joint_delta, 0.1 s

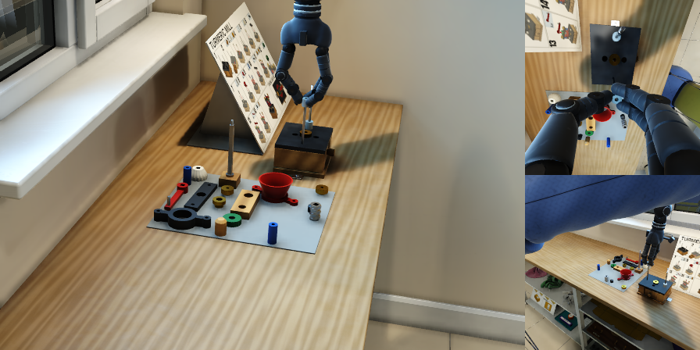R joints 110 40 -116 103 -72 17 -37, 761 -231 184, -6 8 -100, -99 -15 5, 1, tips 0 -11 176, 15 7 177, -15 18 177. Torso joints 641. Base. Camera 261 1483 814, 29 -86 -42, -94 -35 6

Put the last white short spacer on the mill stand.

R493500499499505494499499t500505498i500499499m500493497 B500500500
